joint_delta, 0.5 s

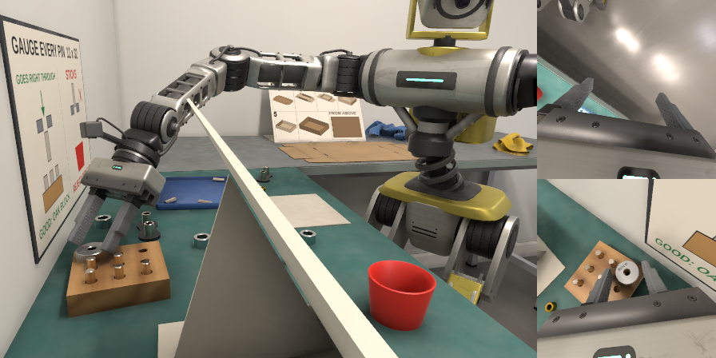R joints 94 32 -115 63 -86 28 14, 698 -197 855, 64 25 -72, 36 -93 0, 52. L joints 38 106 -31 112 105 -92 13, 303 463 960, 0 0 -100, 0 100 0, 110. Torso joints 331. Base. Camera 882 324 1096, -69 -67 -28, -70 71 3

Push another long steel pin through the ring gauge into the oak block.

R596523515497614821421466 B500500500
